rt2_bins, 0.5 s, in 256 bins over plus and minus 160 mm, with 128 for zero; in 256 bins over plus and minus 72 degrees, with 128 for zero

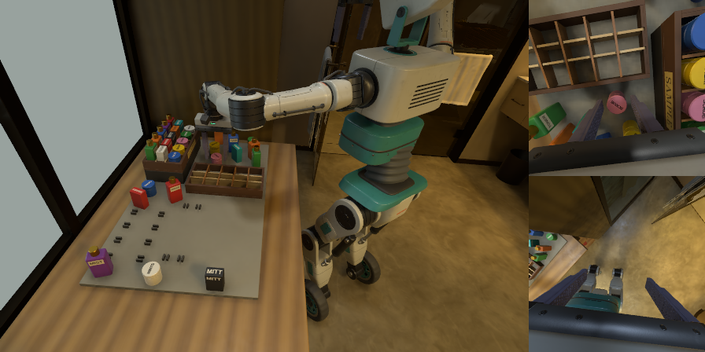R 362 -87 442, 0 0 -100, 0 -100 0, 128. L 366 507 55, 1 0 -100, 59 81 0, 60. Base. Camera -470 880 664, 64 -47 -61, -55 -83 6

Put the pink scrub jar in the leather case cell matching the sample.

0 128 128 128 128 128 128 0 128 128 128 128 128 128 180 128 128 128
